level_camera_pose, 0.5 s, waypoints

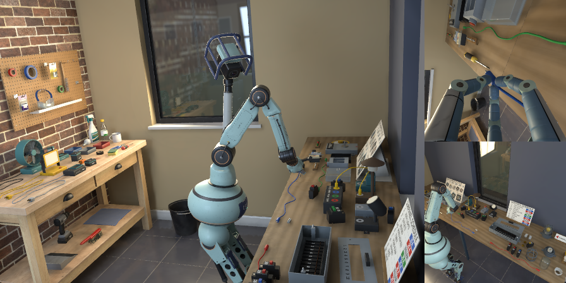R 429 813 2203, 37 63 69, -37 78 -51, 8, tips 0 -16 147, 9 3 143, -9 3 144. Base. Camera 908, -3 26 97, 100 10 0
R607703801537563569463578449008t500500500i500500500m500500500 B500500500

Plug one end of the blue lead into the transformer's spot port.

R594673764550549571446582481000i490498495m509500496
